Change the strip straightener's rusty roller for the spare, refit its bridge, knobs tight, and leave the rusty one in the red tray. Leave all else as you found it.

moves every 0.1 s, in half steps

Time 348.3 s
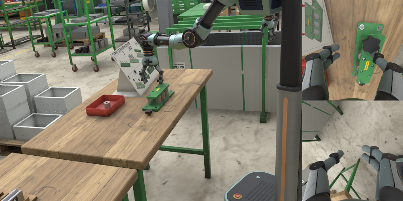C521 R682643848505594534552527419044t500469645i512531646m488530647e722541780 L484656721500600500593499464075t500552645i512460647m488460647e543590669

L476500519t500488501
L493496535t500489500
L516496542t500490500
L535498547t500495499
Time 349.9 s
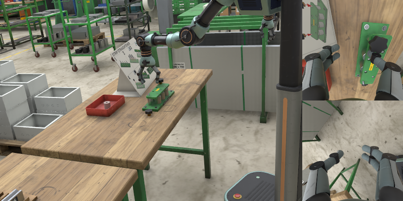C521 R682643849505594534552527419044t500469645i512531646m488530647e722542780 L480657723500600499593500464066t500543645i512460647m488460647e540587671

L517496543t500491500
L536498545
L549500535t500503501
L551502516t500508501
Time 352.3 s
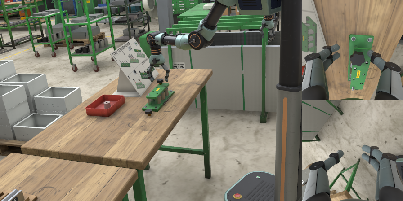C521 R682643849505594534552527419044t500469645i512531646m488530647e722541780 L494657726500600500593500464069t500546646i512460647m488460647e550593672

L514498455t500496500
Lt500495500
hold
L498500499
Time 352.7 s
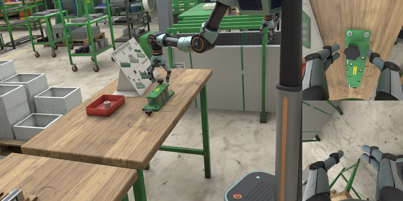C521 R683643849505594534552527419044t500469645i512531646m488530647e722542780 L495657723500600500593500464065t500542646i512460647m488460647e552596667

hold
hold
Lt500495500i500505500m500505500
L501498496500502500500
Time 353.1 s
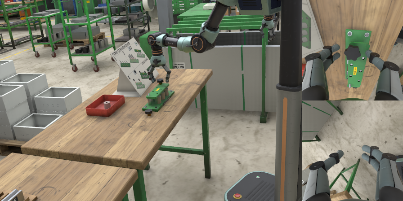C521 R682643849505594534552527419044t500469645i512531646m488530647e722542780 L495657723500600500593500464063t500541646i512461647m488461647e552596667

Lt500495500i500505500m500505500
L500498497500504500500t500495500i500505500m500505500
Lt500495500i500505500m500505500
L500498497500504500500t500495500i500505500m500505500
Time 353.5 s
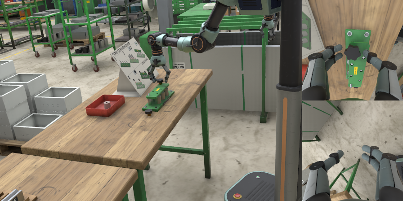C521 R683643849505594534552527419044t500469645i512531646m488530647e722542780 L495657723500600500592500462049t500534646i512468647m488468647e552596667

Lt500495500i500505500m500505500
L500498497500502500500t500495500i500505500m500505500
L501498498500502500500t500495500i500505500m500505500
Lt500494500i500505500m500505500
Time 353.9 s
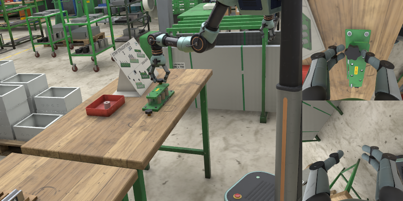C521 R683643849505594534552527419044t500469645i512531646m488530647e722542780 L495657723500600499592500460038t500528646i512474647m488473647e552596667

L500498497500504500500t500494500i500505500m500505500
L500498497500508500500t500499500i500505500m500505500
L500500497501534498500i500505500m500505500
L500500497501560498500i500501500m500505500
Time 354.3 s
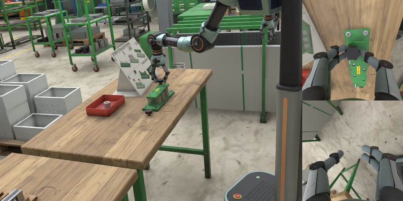C521 R683643849505594534552527419044t500469645i512531646m488530647e722542780 L495657723500600500584500446032t500527646i512478647m488478647e552596667

L500500497500574500500t500486496i500508498m500507498
L500498497502578501500t500474490i500516494m500515494
L504498498503580500500t500467485i500524490m500521491
L503498500501580498500
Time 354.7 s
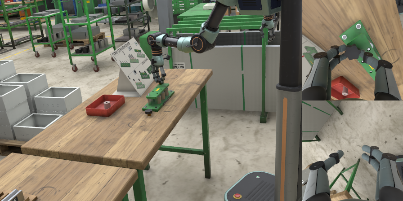C521 R682643849505594534552527419044t500469645i512531646m488530647e722542780 L495657722500600500543500410027t500523645i512478647m488480646e552596667

L503496500500578500500i500526489m500521491
L503496500500580500500
L504496498500580500500
L504496498500578500500
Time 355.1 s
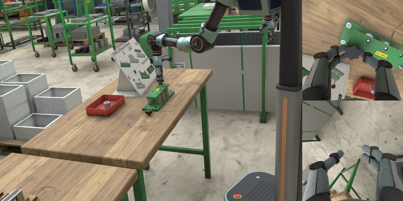C521 R682643849505594534552527419044t500469645i512531646m488530647e722542780 L494657723500600500489500401027t500523645i512478647m488481646e552596667

L504496498500560500500
L502498497500498500500
hold
hold
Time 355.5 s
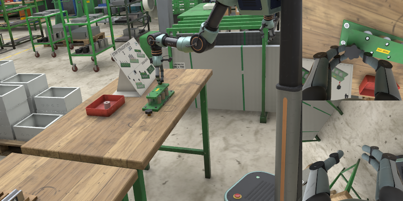C521 R682643849505594534552527419044t500469645i512531646m488530647e722541780 L494657723499600500484500401026t500523645i512478647m488482646e552596667

hold
hold
L502496497500496500500t500473488i500524490m500517493
Lt500487496i500511497m500508498
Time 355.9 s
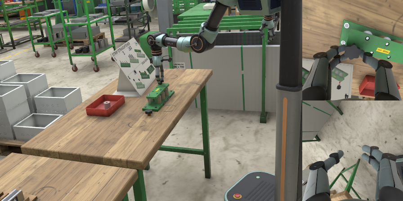C521 R682643849505594534552527419044t500469645i512531646m488530647e722541780 L494657723499600500484500401026t500523645i512477647m488481646e552596667

L502496497500496500500t500501500i500499500m500499500
L502496497500496500500t500502500i500498500m500498500
L502496497500494500500t500503500i500497500m500498500
Lt500503500i500497500m500497500
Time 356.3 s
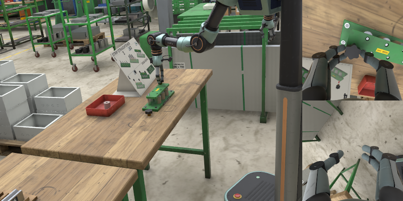C521 R682643849505594534552527419044t500469645i512531646m488530647e722541780 L494657723499600500486500401032t500526645i512475647m488479646e552596667

L502496497500496500500t500509500i500491500m500488500
L501494496t500510500m500485500
L500482497t500506500m500489500
L499468492m500496500
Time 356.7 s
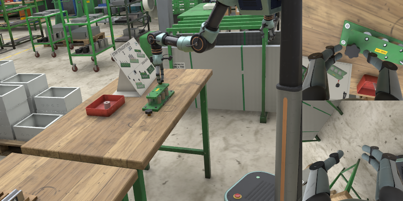C521 R683643849505594534552527419044t500469645i512531646m488530647e722542780 L495655723499600500488500401051t500535645i512467647m488466646e552596667

L491454466500490500500
L482452434500474500500
L475468401501454498500
L470492380501442498500
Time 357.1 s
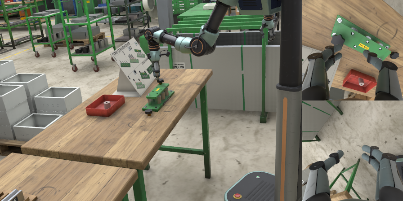C521 R683643849504594534552527419044t500469645i512531646m488530647e722542780 L491647708499600500511500401052t500535645i512466647m488466646e550598657

L466504366500434500500
L464504368500434500500
L465504371501434498500
L466504369501432498500
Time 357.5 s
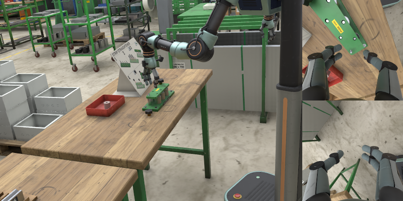C521 R682643849505594534552527419044t500469645i512531646m488530647e722542780 L485648684499600500550500414052t500535645i512466647m488466646e544597631

L468510373500430500500
L470520377498424499500
L475546401498412499500
L484570435500406500500
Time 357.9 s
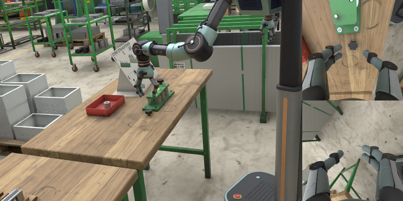C521 R683643849505594534552527419044t500469645i512531646m488530647e722542780 L478655659500600500592500461052t500535645i512466647m488466646e540589611

L494572471500420500500
L499556492500444500500
L502532501502468501500
hold
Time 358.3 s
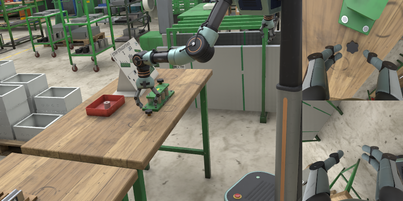C521 R682643849505594534552527419044t500469645i512531646m488530647e722542780 L478665657500600500600500495052t500535645i512466647m488466646e542591613

hold
L501498496
hold
hold
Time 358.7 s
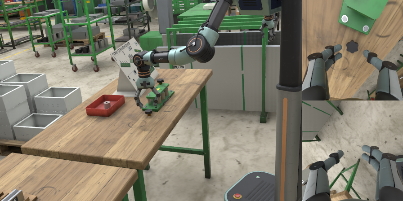C521 R683643849505594534552527419044t500469645i512531646m488530647e722542780 L478665657500600500600500495052t500535645i512466647m488466646e542591612

hold
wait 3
L503498500
hold
L501500498
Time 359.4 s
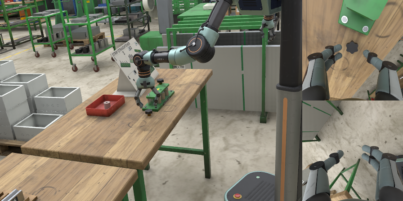C521 R682643849505594534552527419044t500469645i512531646m488530647e722542780 L478665657500600500600500495052t500535645i512466647m488466646e542591612

hold
hold
L500516497500494500500i500501499m500501500
L500532497500490500500
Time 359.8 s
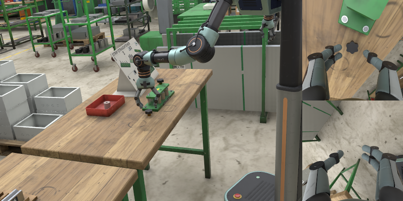C521 R683643849505594534552527419044t500469645i512531646m488530647e722542780 L478666657500600500600500496051t500535645i512466647m488466646e542592613

L500542500i500501500
L498538499
L501524498
L501508498
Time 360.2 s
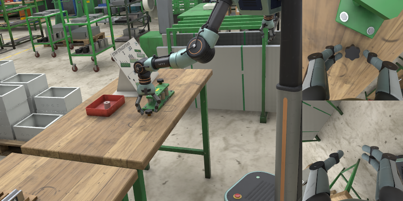C521 R682643849505594534552527419044t500469645i512531646m488530647e722542780 L478674657500600500600500499051t500535645i512467647m488467646e543594617

hold
hold
Lt500496500i500504500m500504500
Lt500495500i500505500m500505500
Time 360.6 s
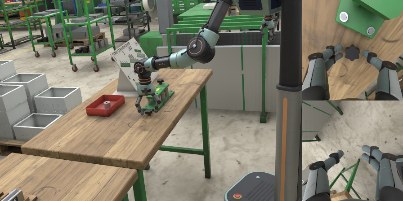C521 R683643849505594534552527419044t500469645i512531646m488530647e722542780 L478674657500600500600500499048t500533645i512469647m488468646e543594617

Li500505500
Lt500495500i500505500m500505500
Lt500495500i500505500m500505500
Lt500495500i500505500m500505500
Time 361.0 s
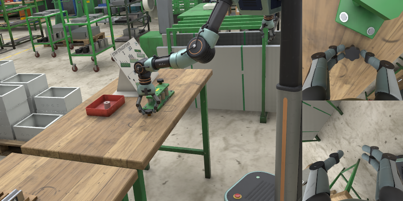C521 R682643849505594534552527419044t500469645i512531646m488530647e722542780 L478674657500600500600500499036t500527645i512475647m488474646e543594617

Lt500495500i500505500m500505500
Lt500496500i500505500m500505500
Lt500499500i500501500m500501500
Lt500494498i500505498m500504498
Lt500489496i500508497m500508497
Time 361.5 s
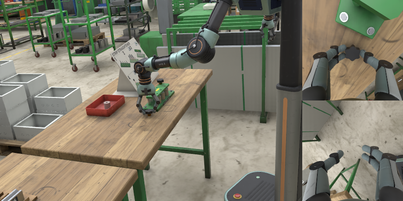C521 R683643849505594534552527419044t500469645i512531646m488530647e722542780 L478674657500600500600500499031t500525645i512477647m488476646e543594617

Lt500485495i500511496m500511497
L500496497i500510497
L500480497i500511497
L500458497500496500500
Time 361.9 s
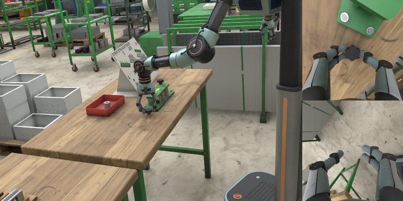C521 R682643849505594534552527419044t500469645i512531646m488530647e722542780 L477672657500600500600500499030t500524645i512478646m488477646e543593617

L500428497500482500500
L501408498500462500500
L502406504500434500500
L503422512500410500500
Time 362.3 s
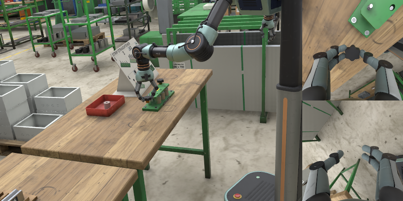C521 R683643849505594534552527419044t500469645i512531646m488530647e722542780 L478654658499600500594501534030t500524645i512478646m488477646e540588609

L501446526501398498500
L501468538501396498500
L504486548500396497500
L505494554498394499500
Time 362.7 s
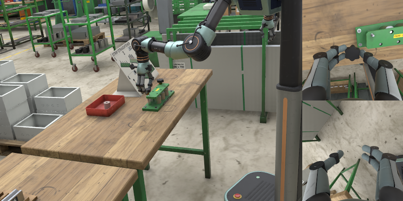C521 R682643849505594534552527419044t500469645i512531646m488530647e722542780 L478648666500600500547500589030t500524645i512478646m488477646e539589613

L505498556500392500500
L505498554499396502500
L506498552500400500500
L505500549500404500500
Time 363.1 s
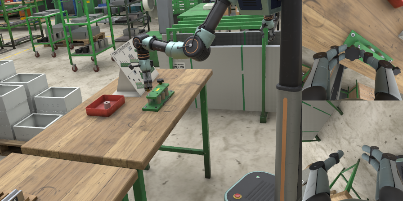C521 R682643849505594534552527419044t500469645i512531646m488530647e722542780 L479648678500600500475500597030t500524645i512478646m488477646e540594626

L503512535500430500500
L501522518499458502500
L501518506500482500500
L500506500
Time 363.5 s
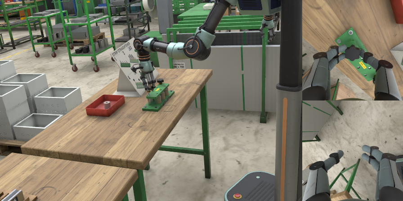C521 R682643849505594534552527419044t500469645i512531646m488530647e722542780 L479652682500600500450500587030t500524645i512478646m488477646e541595632

L500500497502500501500
hold
L501498498
hold
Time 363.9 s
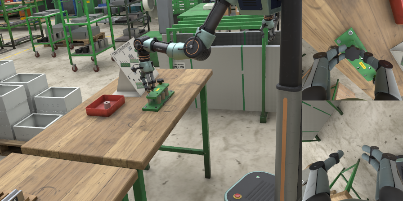C521 R683643849505594534552527419044t500469645i512531646m488530647e722542780 L479652682500600500450500587030t500524645i512478646m488477646e541596632

L501498498
hold
hold
L500502497
L497506498
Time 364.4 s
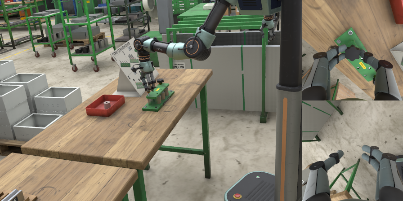C521 R682643849505594534552527419044t500469645i512531646m488530647e722542780 L479652682500600500450500587030t500524645i512478646m488477646e541596632

L496508499500506500500
L498508499500512500500
L501508498500524500500
L501508498500536500500
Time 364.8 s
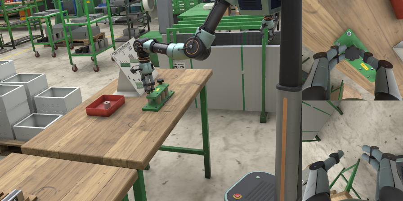C521 R682643849505594534552527419044t500469645i512531646m488530647e722542780 L478654682500600500461500592030t500524645i512478646m488477646e541596633

L501508498500552500500
L501508498500566500500
L501504498500584500500
L501500498500600500500
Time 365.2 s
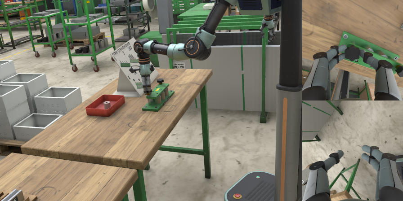C521 R683643849505594534552527419044t500469645i512531646m488530647e722542780 L478656682500600500512501599030t500524645i512478646m488477646e541596634

L501500498501608498500
L503500500501608498500
L503500500502608501500
L503500500502610501500
